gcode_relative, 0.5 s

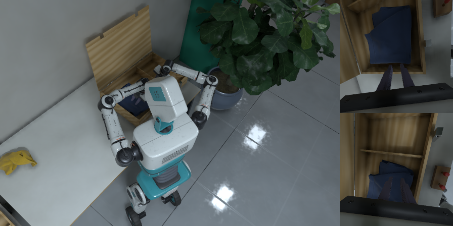R 558 -285 975, 27 9 -96, -91 -31 -29, 28. L 488 -68 978, 28 10 -96, -90 -31 -30, 28. Base. Camera -505 532 2528, 42 -40 -82, -54 -83 13

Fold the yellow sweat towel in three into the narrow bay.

T1 G91 G1 X-10.7 Y12.9 Z17.2 A0.0 B0.0 C0.0 S68.2
T2 G91 G1 X-7.7 Y83.6 Z12.5 A-2.7 B0.3 C9.8 S49.7
